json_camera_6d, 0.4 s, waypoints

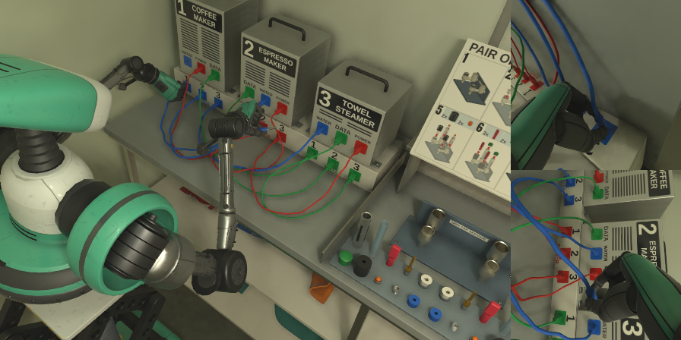R 13 -114 1261, 63 30 72, -26 -79 56, 3, tips 15 34 125, 16 59 126, 7 45 63, -10 43 56, -22 42 51. L -264 -290 1606, 43 -25 86, -54 -84 2, 4, tips 18 -35 124, 17 -63 126, 7 -45 63, -10 -43 56, -22 -42 51. Base. Camera 983, 4 -71 -71
{"right": {"position": [0.013, -0.114, 1.261], "rotation": [-0.735, 0.536, 0.414, -0.260, -0.788, 0.557], "gripper": 0.003, "thumb": [0.015, 0.034, 0.125], "index": [0.016, 0.059, 0.126], "middle": [0.007, 0.045, 0.063], "ring": [-0.010, 0.043, 0.056], "little": [-0.022, 0.042, 0.051]}, "left": {"position": [-0.264, -0.290, 1.606], "rotation": [-0.724, 0.473, 0.502, -0.536, -0.844, 0.022], "gripper": 0.004, "thumb": [0.018, -0.035, 0.124], "index": [0.017, -0.063, 0.126], "middle": [0.007, -0.045, 0.063], "ring": [-0.010, -0.043, 0.056], "little": [-0.022, -0.042, 0.051]}, "base": [0.000, 0.000, 0.000]}

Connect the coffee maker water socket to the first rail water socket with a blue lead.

{"right": {"position": [0.013, -0.114, 1.261], "rotation": [-0.737, 0.531, 0.418, -0.256, -0.792, 0.555], "gripper": 0.000, "thumb": [0.016, 0.046, 0.121], "index": [0.018, 0.047, 0.122], "middle": [0.007, 0.045, 0.063], "ring": [-0.011, 0.044, 0.055], "little": [-0.021, 0.041, 0.051]}, "left": {"position": [-0.266, -0.287, 1.603], "rotation": [-0.724, 0.469, 0.506, -0.534, -0.845, 0.020], "gripper": 0.012, "thumb": [0.016, -0.029, 0.124], "index": [0.016, -0.068, 0.125], "middle": [0.007, -0.044, 0.068], "ring": [-0.010, -0.043, 0.059], "little": [-0.021, -0.040, 0.055]}, "base": [0.000, -0.001, 0.000]}
